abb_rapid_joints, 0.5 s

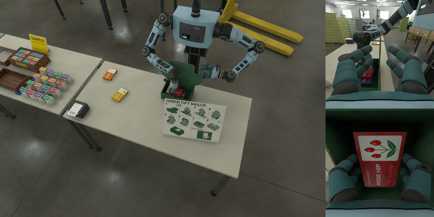R joints 42 22 -74 97 46 -90 -112, 388 -38 854, 0 0 -100, -100 -1 0, 93, tips 18 -55 131, 19 55 131, -19 55 131, -19 -55 131. L joints -34 63 4 123 149 -62 -12, 298 143 1083, 1 -100 0, -100 -1 2, 31, tips 19 24 131, 19 -24 131, -19 -24 131, -19 24 131. Torso joints 794. Base. Camera 1399 321 2190, -51 -24 -83, -37 93 -4
T_ROB_R: MoveAbsJ [42.4,22.0,-73.6,96.9,46.3,-90.4,-112.3], vmax, fine, tool0;
T_ROB_R: g_MoveTo 93.3;
T_ROB_R: Set_thumb [18.2,-54.7,130.8];
T_ROB_R: Set_index [18.6,54.9,130.9];
T_ROB_R: Set_middle [-18.6,54.9,131.1];
T_ROB_R: Set_ring [-18.6,-54.9,131.2];
T_ROB_L: MoveAbsJ [-33.6,62.5,4.1,123.3,148.9,-62.3,-12.4], vmax, fine, tool0;
T_ROB_L: g_MoveTo 31.5;
T_ROB_L: Set_thumb [18.7,23.9,131.3];
T_ROB_L: Set_index [18.6,-23.8,131.2];
T_ROB_L: Set_middle [-18.6,-23.8,130.9];
T_ROB_L: Set_ring [-18.6,24.2,131.2];
Set_torso [793.8];
Set_base [0.0,0.0,0.0];

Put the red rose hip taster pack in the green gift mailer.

T_ROB_R: MoveAbsJ [44.7,23.6,-68.7,103.6,50.8,-97.2,-106.4], vmax, fine, tool0;
T_ROB_R: g_MoveTo 78.4;
T_ROB_R: Set_thumb [18.2,-44.6,130.8];
T_ROB_R: Set_index [18.6,45.9,130.9];
T_ROB_R: Set_middle [-18.6,45.9,131.1];
T_ROB_R: Set_ring [-18.6,-45.9,131.2];
T_ROB_L: MoveAbsJ [-33.7,62.6,4.3,123.5,148.9,-62.2,-12.3], vmax, fine, tool0;
T_ROB_L: g_MoveTo 31.6;
T_ROB_L: Set_thumb [18.7,23.7,131.2];
T_ROB_L: Set_index [18.6,-24.0,131.2];
T_ROB_L: Set_middle [-18.6,-24.5,131.4];
T_ROB_L: Set_ring [-18.6,24.4,131.5];
Set_base [0.0,0.2,0.0];
